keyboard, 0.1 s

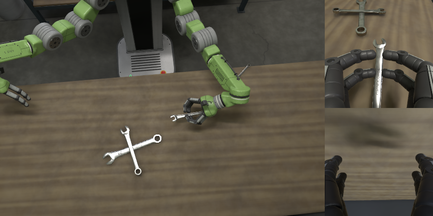R -667 1044 346, 3 94 -34, 100 0 9, 126, tips 18 -74 147, 18 74 147, -18 74 147, -18 -74 147. L 112 1083 302, -82 54 -20, -24 -1 97, 9, tips 18 12 130, 18 -12 130, -18 -12 130, -18 13 130. Camera 1153, 0 96 30, 100 -1 0

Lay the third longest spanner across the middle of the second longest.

L> a19 s11 q2 x1
